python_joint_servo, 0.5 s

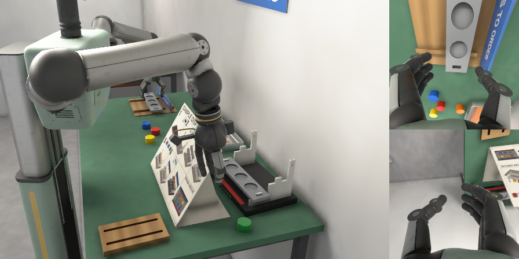R joints 137 62 -126 110 -82 18 27, 498 -367 1132, 13 4 -99, -31 95 0, 29, tips 0 -24 145, 23 23 147, 0 22 147, -23 22 147. L joints 71 108 -95 75 -68 12 -102, 185 768 919, 0 0 -100, 95 32 0, 86, tips 0 53 145, 23 -51 147, 0 -51 147, -23 -51 147. Torso joints 785. Base. Camera 466 -1142 1617, -2 90 -43, 100 3 1
right.servo_j([2.392, 1.075, -2.196, 1.927, -1.433, 0.319, 0.467])
right.gripper.move(0.029)
right.move_thumb(0.000, -0.024, 0.145)
right.move_index(0.023, 0.023, 0.147)
right.move_middle(0.000, 0.022, 0.147)
right.move_ring(-0.023, 0.022, 0.147)
left.servo_j([1.236, 1.893, -1.667, 1.316, -1.189, 0.208, -1.785])
left.gripper.move(0.086)
left.move_thumb(0.000, 0.053, 0.145)
left.move_index(0.023, -0.051, 0.147)
left.move_middle(0.000, -0.051, 0.147)
left.move_ring(-0.023, -0.051, 0.147)
torso.move(0.785)
base.move(0.000, 0.000, 0.000)

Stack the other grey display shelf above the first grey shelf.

right.move_thumb(0.000, -0.025, 0.145)
right.move_ring(-0.023, 0.023, 0.147)
left.servo_j([1.117, 1.733, -1.659, 0.870, -1.180, 0.395, -2.032])
left.gripper.move(0.087)
left.move_index(0.023, -0.052, 0.147)
left.move_middle(0.000, -0.052, 0.147)
left.move_ring(-0.023, -0.052, 0.147)
